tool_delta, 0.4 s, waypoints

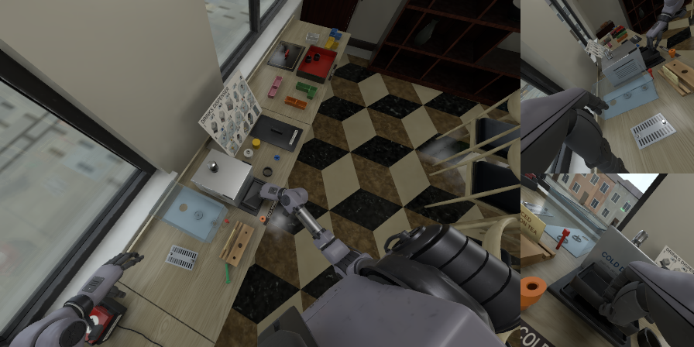R 14 888 243, -24 96 11, -91 -27 33, 0, tips 15 42 123, 21 53 125, 5 52 125, -12 43 56, -28 40 51. L -451 694 -90, 0 100 0, -18 0 -98, 96, tips 15 12 123, 26 -105 124, 5 -106 125, -16 -106 122, -40 -102 103. Base. Camera 942, 0 92 39, 100 0 0

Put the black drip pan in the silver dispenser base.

R501500504502498499500t508541474i498472484m500477485r500500500l500499501 L500500500 B500500500
